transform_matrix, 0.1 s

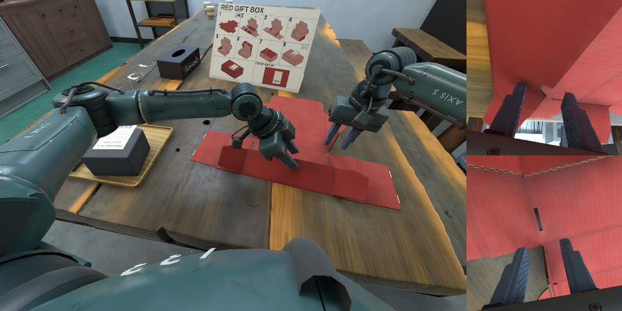R 562 -121 59, 2 10 -100, -3 100 10, 35. L 480 -17 46, 17 -62 -77, 99 12 13, 40. Base. Head 18 47. Camera 104 25 418, 65 22 -73, 31 -95 0
right matrix: -0.999 -0.028 0.024 0.562 -0.026 0.995 0.096 -0.121 -0.026 0.095 -0.995 0.059; gripper: 0.035
left matrix: -0.011 0.985 0.171 0.480 0.780 0.115 -0.615 -0.017 -0.626 0.127 -0.770 0.046; gripper: 0.040
base: 0.000 0.000 0.000
head: 0.319 0.816

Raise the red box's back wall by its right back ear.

right matrix: -1.000 -0.028 0.010 0.601 -0.028 1.000 -0.001 -0.123 -0.010 -0.001 -1.000 0.061; gripper: 0.026
left matrix: -0.014 0.986 0.166 0.478 0.789 0.113 -0.604 -0.016 -0.614 0.122 -0.780 0.039
